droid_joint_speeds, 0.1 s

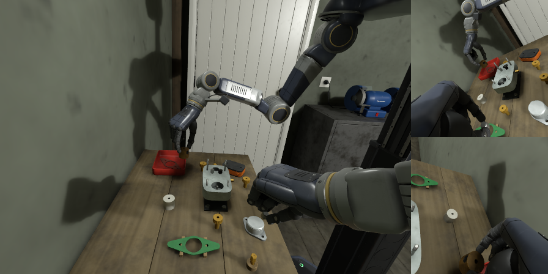R joints 12 31 -23 77 32 -74 -34, 565 -93 126, 1 0 -100, 71 71 1, 16, tips 15 25 124, 15 68 125, 6 44 69, -10 41 62, -21 40 56. L joints 35 11 4 102 58 -110 -76, 396 245 173, 15 -27 -95, -48 82 -31, 1, tips 14 -35 124, 16 -58 125, 7 -44 70, -10 -41 62, -22 -40 57. Torso joints 730. Base. Camera 534 518 430, -6 -92 -39, -100 4 6

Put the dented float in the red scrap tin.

[0.15, 0.27, 0.17, -0.74, 0.12, 0.38, -0.32, 0.98, 0.000, 0.000, 0.000, 0.000, 0.000, 0.000, 0.000, 0.000, 0.000, 0.000, 0.000, 0.000, 0.000, 0.000, 0.000, 0.00, 0.00, 0.00, 0.00, 0.00, 0.00, 0.00, 1.00, 0.000, 0.000, 0.000, 0.000, 0.000, 0.000, 0.000, 0.000, 0.000, 0.000, 0.000, 0.000, 0.000, 0.000, 0.000, 0.000, 0.000, 0.000, 0.00]
